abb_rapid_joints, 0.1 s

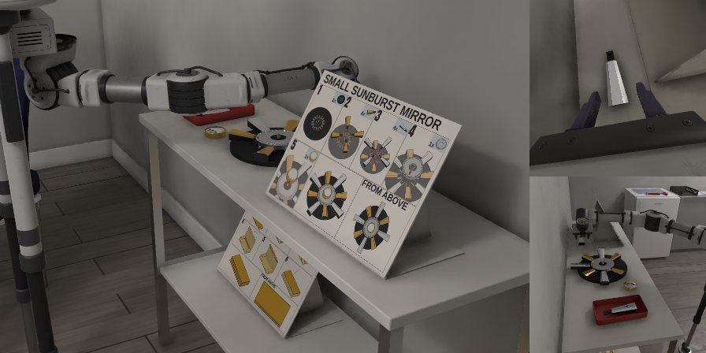R joints 53 93 -89 49 53 -86 -97, 851 -467 52, 5 -63 -77, -100 -6 -1, 60. Torso joints 514. Base. Camera -85 -1776 698, 41 82 -39, 89 -45 0
MoveAbsJ [53.2,92.5,-89.4,49.2,52.8,-86.3,-96.5], vmax, fine, tool0;
g_MoveTo 59.9;
Set_torso [514.3];
Set_base [0.0,0.0,0.0];

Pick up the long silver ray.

MoveAbsJ [50.9,91.3,-89.7,43.2,52.2,-83.3,-98.9], vmax, fine, tool0;
g_MoveTo 54.9;
